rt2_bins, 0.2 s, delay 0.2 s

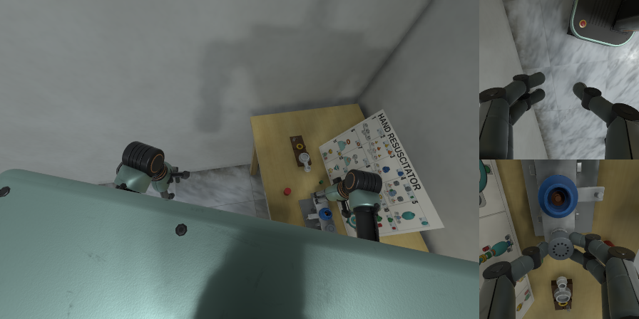R 369 -268 818, 6 7 -100, -34 94 5, 22, tips 0 -20 145, 12 20 146, -12 19 146. L 272 276 918, 0 0 -100, -99 -17 0, 34, tips 0 26 145, 12 -25 147, -12 -25 146. Base. Camera 110 11 1605, 41 8 -91, 20 -98 0

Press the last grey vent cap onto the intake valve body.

0 128 128 122 128 128 128 240 128 128 128 128 128 128 128 128 128 128 128 128 128 128 128 186 128 128 128 128 128 128 128 128 128 128 128 128
